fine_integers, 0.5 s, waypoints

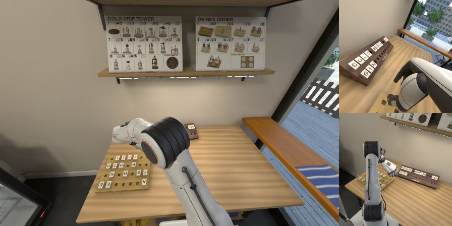R 584 252 113, 21 3 -98, 11 -99 0, 26, tips 21 33 176, 21 100 178, 9 61 105, -14 57 93, -30 55 84. Base. Camera 30 152 805, 82 -6 -56, -7 -100 0
58427,25212,11323,-31044,-1643,-3356,2637,2140,3312,17612,2136,10017,17798,887,6141,10509,-1438,5696,9345,-3024,5503,8377,0,0,0

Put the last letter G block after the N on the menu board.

50815,30114,10466,-27707,-15542,-1417,2637,2207,3257,17610,2111,9970,17793,919,6189,10475,-1454,5645,9365,-2982,5532,8390,-7,4,2
